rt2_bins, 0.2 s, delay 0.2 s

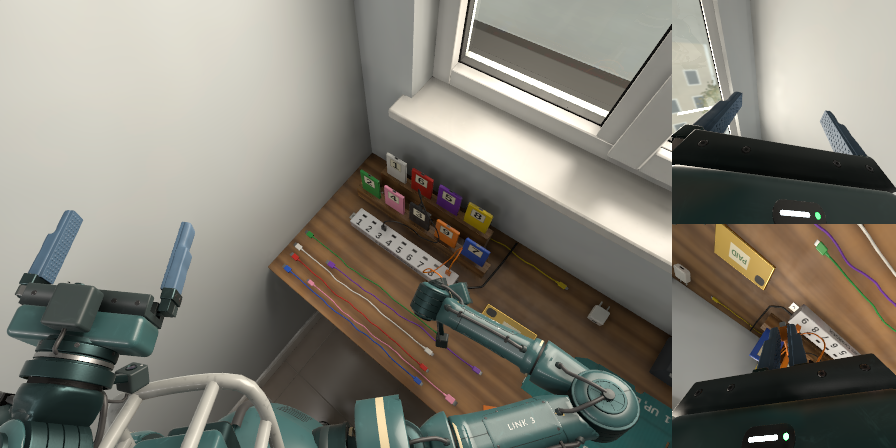R 334 -414 177, 20 -36 -91, 0 93 -37, 11. L 322 -1 802, 97 -20 -11, 22 95 21, 110. Base. Camera 120 -249 1142, 43 8 -90, -13 -98 -15

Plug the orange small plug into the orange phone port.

0 153 129 134 131 94 101 255 128 128 128 128 128 128 0 128 128 128
